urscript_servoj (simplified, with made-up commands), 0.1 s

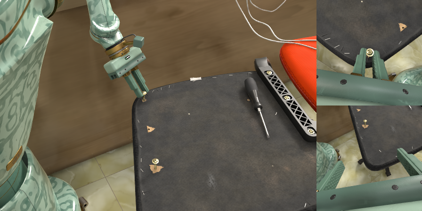R joints 52 52 -48 118 -101 66 -90, 472 -95 666, -5 82 -57, 94 23 24, 110. L joints 85 109 -133 134 128 21 -86, 320 381 571, 58 -23 -78, -40 -92 -3, 14. Torso joints 80. Camera 606 -403 1300, -21 70 -69, 96 29 1
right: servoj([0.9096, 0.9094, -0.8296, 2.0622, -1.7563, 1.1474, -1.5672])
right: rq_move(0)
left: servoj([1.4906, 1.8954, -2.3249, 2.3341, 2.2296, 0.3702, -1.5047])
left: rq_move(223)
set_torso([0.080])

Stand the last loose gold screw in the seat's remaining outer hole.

left: servoj([1.4840, 1.8921, -2.3166, 2.3328, 2.2403, 0.3634, -1.5047])
left: rq_move(239)
